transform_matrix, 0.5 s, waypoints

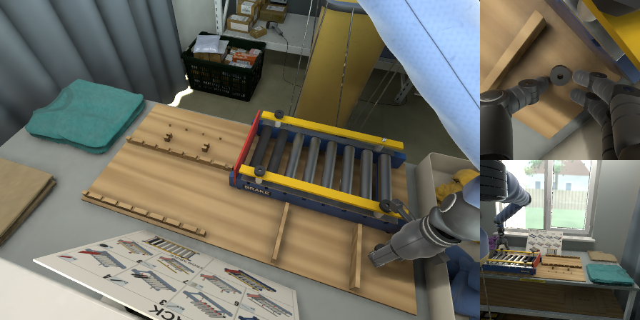R 855 89 35, -5 0 -100, -57 82 3, 32, tips 0 -28 176, 15 27 178, -15 26 178. Base. Camera 1105 -225 653, -57 -14 -81, -24 97 0
matrix: -0.818 -0.573 -0.046 0.855 -0.574 0.819 0.000 0.089 0.037 0.026 -0.999 0.035; gripper: 0.032; thumb: 0.000 -0.028 0.176; index: 0.015 0.027 0.178; middle: -0.015 0.026 0.178
base: 0.000 0.000 0.000

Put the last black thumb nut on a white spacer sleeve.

matrix: -0.886 -0.463 -0.005 0.845 -0.463 0.886 0.011 0.080 -0.001 0.012 -1.000 0.036; gripper: 0.033; thumb: 0.000 -0.029 0.176
